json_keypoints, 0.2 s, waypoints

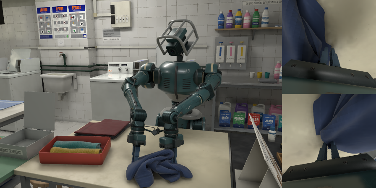R 675 -97 840, 31 0 -95, 73 64 24, 13. L 637 76 836, 11 9 -99, -78 62 -3, 9. Base. Camera 1692 272 1397, -93 -31 -22, -31 95 -2
{"right": {"points": [637.7, -96.3, 953.8, 663.0, -107.2, 835.9, 687.3, -86.2, 843.8]}, "left": {"points": [624.0, 65.5, 955.1, 626.0, 85.4, 835.9, 648.7, 67.3, 836.8]}, "base": [0.0, 0.0, 0.000]}

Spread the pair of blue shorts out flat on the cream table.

{"right": {"points": [636.6, -95.6, 953.8, 661.9, -106.6, 835.8, 686.0, -85.7, 843.6]}, "left": {"points": [623.9, 67.1, 953.1, 625.9, 86.7, 833.8, 648.5, 68.5, 834.8]}, "base": [0.0, 0.5, 0.000]}
